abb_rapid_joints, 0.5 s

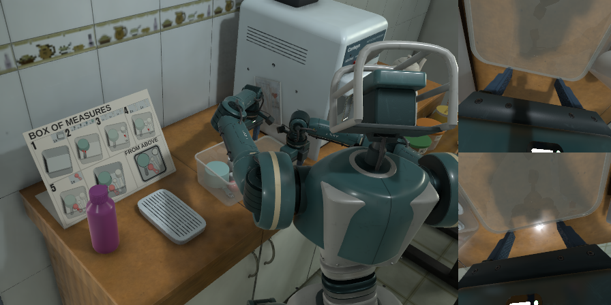R joints 72 4 -79 77 -109 96 30, 462 42 23, -1 -1 -100, 64 -76 0, 86. L joints 93 14 -115 43 -70 75 -115, 631 181 32, 1 0 -100, -64 77 -1, 86. Torso joints 329. Base. Camera -682 409 956, 80 -10 -59, -8 -99 6
T_ROB_R: MoveAbsJ [71.9,4.2,-79.0,77.4,-109.5,95.8,30.5], vmax, fine, tool0;
T_ROB_R: g_MoveTo 85.8;
T_ROB_L: MoveAbsJ [92.5,14.3,-115.3,42.5,-70.0,74.7,-114.8], vmax, fine, tool0;
T_ROB_L: g_MoveTo 86.2;
Set_torso [329.4];
Set_base [0.0,0.0,0.0];

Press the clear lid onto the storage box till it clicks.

T_ROB_R: MoveAbsJ [75.6,4.1,-76.3,78.1,-107.7,97.8,31.0], vmax, fine, tool0;
T_ROB_R: g_MoveTo 85.9;
T_ROB_L: MoveAbsJ [95.7,14.6,-113.5,44.7,-68.0,79.1,-114.4], vmax, fine, tool0;
T_ROB_L: g_MoveTo 86.0;
Set_base [-0.2,0.1,0.0];
